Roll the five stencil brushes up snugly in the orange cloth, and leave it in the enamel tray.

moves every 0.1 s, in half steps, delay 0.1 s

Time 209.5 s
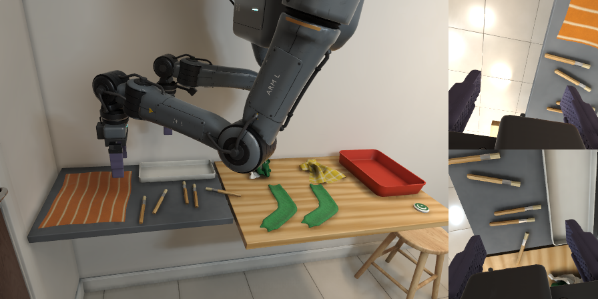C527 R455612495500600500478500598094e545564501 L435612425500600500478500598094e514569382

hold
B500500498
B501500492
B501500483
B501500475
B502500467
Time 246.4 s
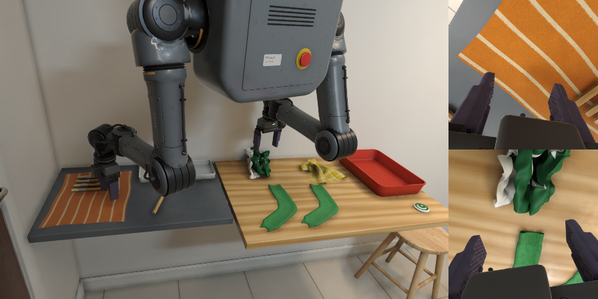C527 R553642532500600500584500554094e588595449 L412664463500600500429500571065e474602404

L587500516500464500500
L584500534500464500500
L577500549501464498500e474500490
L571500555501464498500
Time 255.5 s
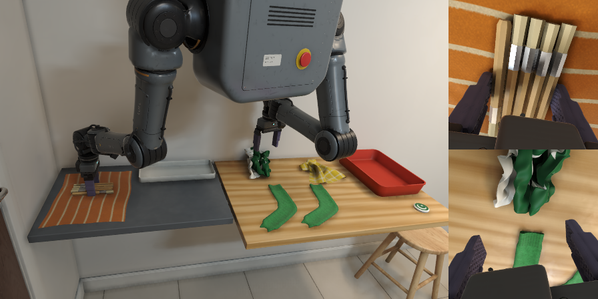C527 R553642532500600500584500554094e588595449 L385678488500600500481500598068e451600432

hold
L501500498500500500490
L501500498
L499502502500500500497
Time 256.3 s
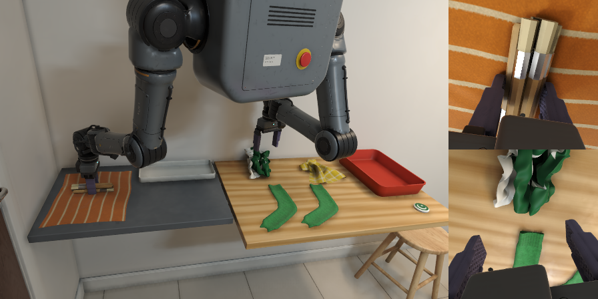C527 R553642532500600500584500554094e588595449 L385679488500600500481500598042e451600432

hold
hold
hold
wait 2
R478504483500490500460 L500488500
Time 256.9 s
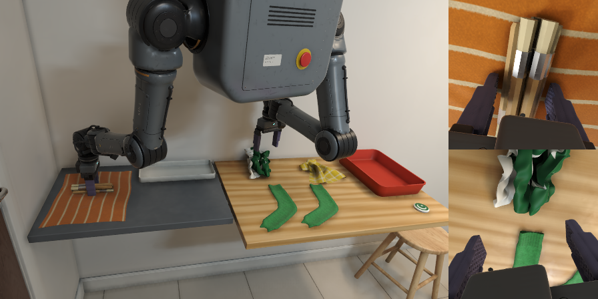C527 R553642532500600500584500554094e588595449 L385679488500600500481500598056e451600432

R454508465500478500460 L500474500
R436510455500470500460 L499460498
R427512452500464500500 L502450499498500499473
R421514451499462502460 L515438505500502500500
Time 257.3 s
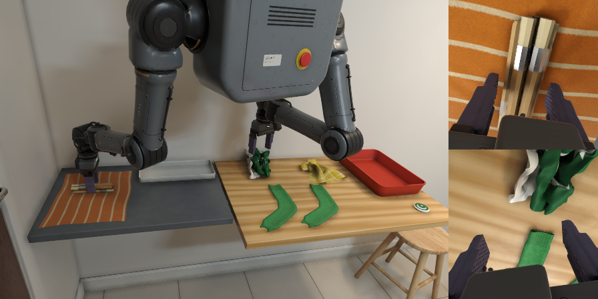C527 R544644526500600500576500565079e594594451 L385673488500600500480500598056e452600430

R418514454499464502465 L531432509500504500500
R417512458499464502500 L557450513498506499500
R414512461499462502500 L578470520500508500500
R413512463499462502500 L590482521501508498500
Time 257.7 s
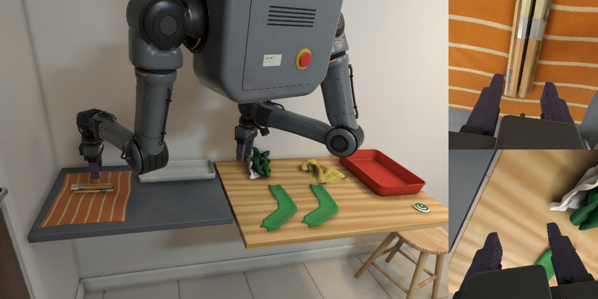C527 R524647514500600500552500586054e597596463 L394660490499600500484500599031e456602423

R412512467500464500500 L589486523501508498500
R406512471500464500500 L589486525500506500500
R408512474498462501500 L589486523500506500500
R409512476498462501500 L588486521501508498500
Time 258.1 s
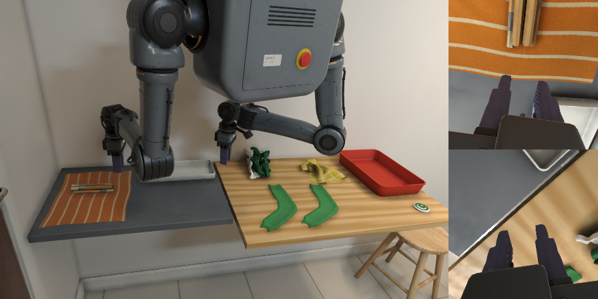C527 R505650507501600501526499597029e586601473 L414656496499600500489500599029e460603417

R410512481499464502500 L584488519499508498500e514500488
R418510487499468502500 L573488520498508499500
R434508490500474500500 L556490515500506500500
R462506493500486500500 L531496507
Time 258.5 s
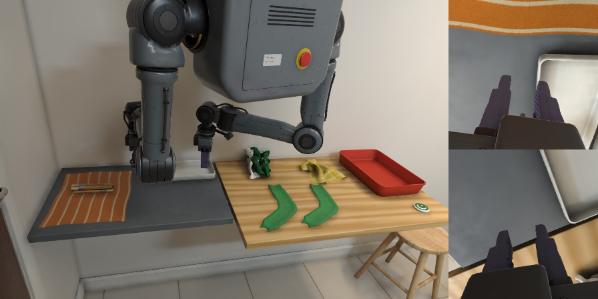C527 R486653503500600500500500600029e571603478 L431653500499600500495500600029e461603415

L512500502
L504500501
hold
hold
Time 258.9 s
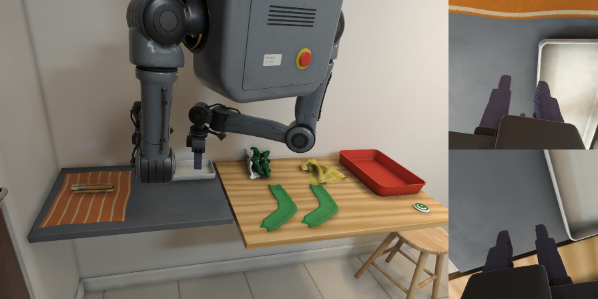C527 R484653503500600500496500600029e570603478 L434653500500600500496500600029e461603415

hold
B502503501
B508510505
B517521511
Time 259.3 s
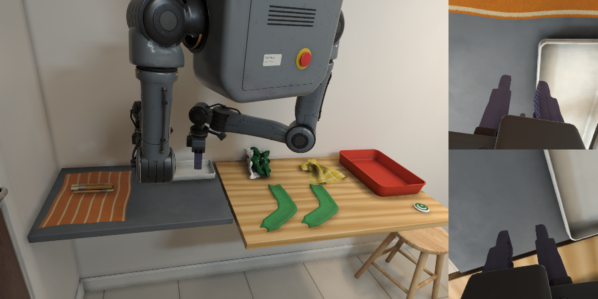C527 R483653503500600500496500600029e570603478 L433653500500600500496500600029e461603415

B526531517
B532539521
R496498501 B536544523
B537547524
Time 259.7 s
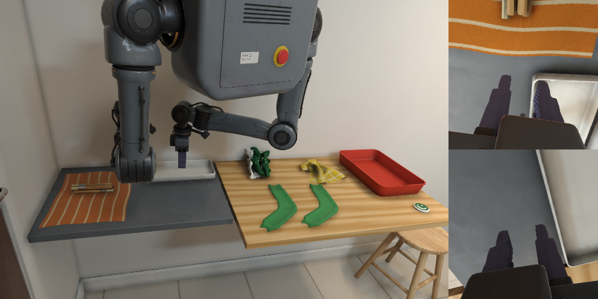C527 R464653503500600500491500600029e552603482 L414653498500600500491500600029e446603414

B536546524
B533542522
B529535518
B522527514
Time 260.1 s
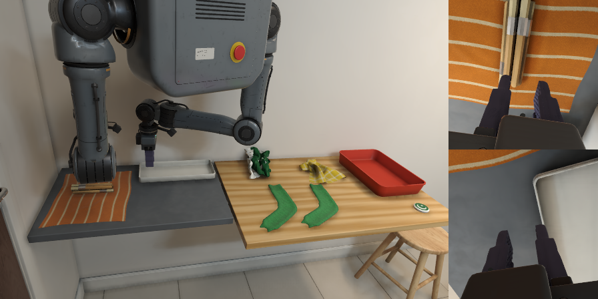C527 R434653500500600500484500599029e523603486 L384653492500600500484500599029e423603411

B513516509
B505506503
hold
hold
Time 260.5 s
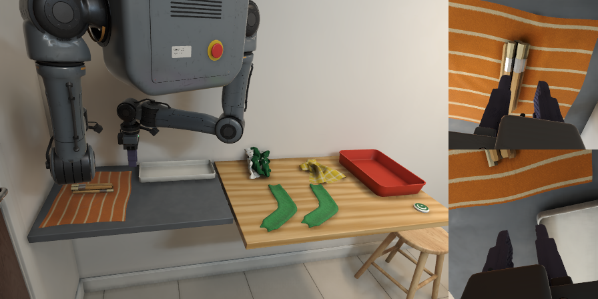C527 R422653499500600500481500598029e512603488 L373653490500600500481500598029e413603409

hold
hold
hold
R499502504 L497502503
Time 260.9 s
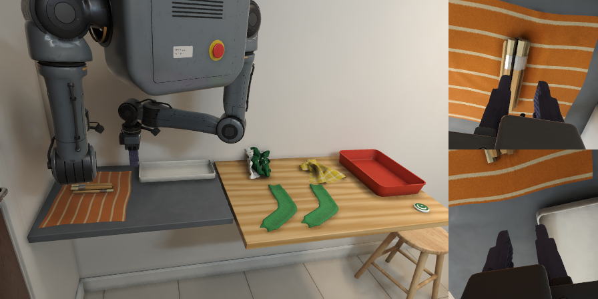C527 R422653499500600500482500598029e512603488 L373653490500600500481500598029e413603409

R486516519 L484514518
R469530539 L467530538
R457542558 L452540554
R450548566 L445548563
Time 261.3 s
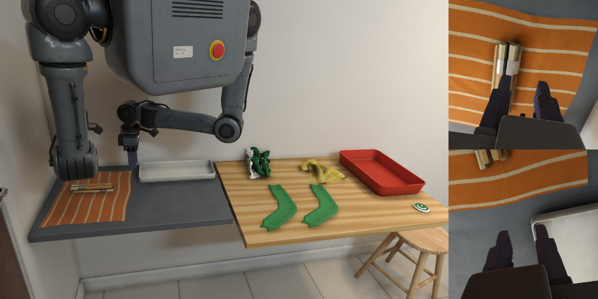C527 R419657503500600500482500598029e508603489 L370657494500600500481500598029e412602415

R450552568500498500500 L442552566
R450554566 L445552565
R460556557 L452556554502498501500
R471558539 L465558539
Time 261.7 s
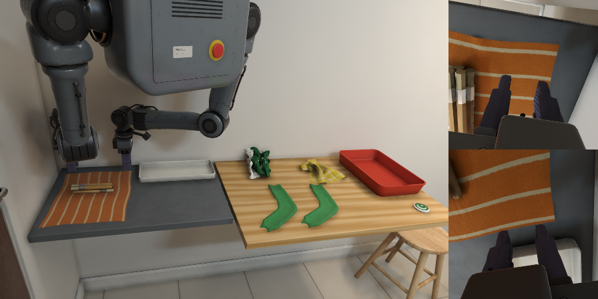C527 R408668518501600500481501598029e494601495 L358668508500600499481501598029e405598433

R486550519 L483550520
R496536507501500502493 L494538505500500500493
R501520498 L501520496
R502508494500500500487 L502506494502500501487
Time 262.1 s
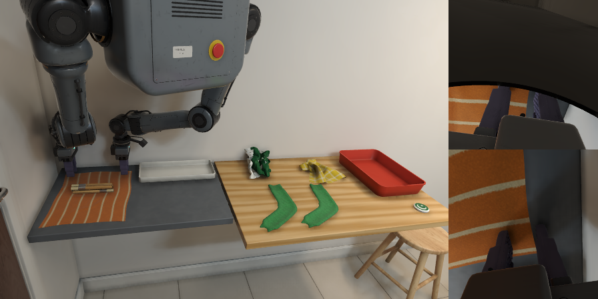C527 R404679524500600500481500598030e488599499 L353679513501600500480500598029e400594443

R505504491 L501504490
R505504489500500500482 L501504490500500500494
R505504489 L504504489
R505504491500500500479 L503504490500500500497
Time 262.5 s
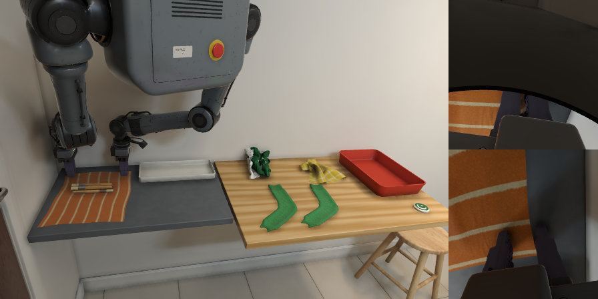C527 R404679522500600500480500598027e488599499 L353679512500600500480500598010e401595441

R504504493 L503504490
R506504495500500500497 L503504490500500500504
R506504495
R506504495501500498506
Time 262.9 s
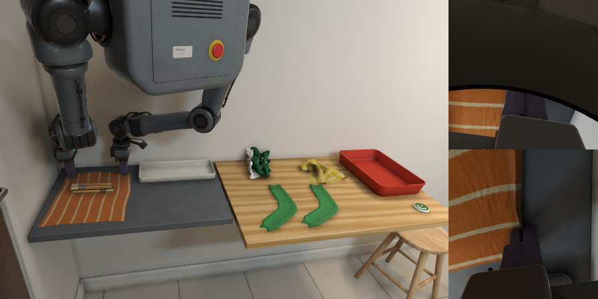C527 R404679521500600500480500598002e489599498 L353679511500600500481500598004e402595440

hold
R503504497500500500495 L501504496498500499495
hold
hold
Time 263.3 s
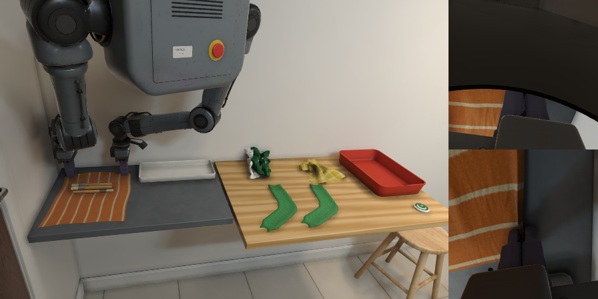C527 R404679521500600500480500598006e489599498 L353679511500600500481500598007e402595440

hold
hold
hold
hold
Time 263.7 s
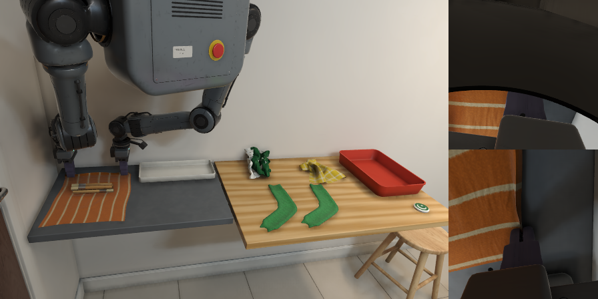C527 R404679521500600500480500598002e489599498 L353679511500600500481500598002e402595440

hold
R505492491 L504494489
R507478483 L505480483
R506460479 L505460478
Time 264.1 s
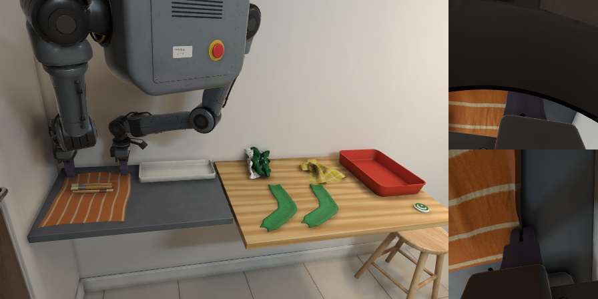C527 R404678520500600500480500598002e489600498 L353678510500600500481500598002e402596439

R505446476 L503444476
R507438464 L507438464
R511438451 L511438451
R514450435 L514450435
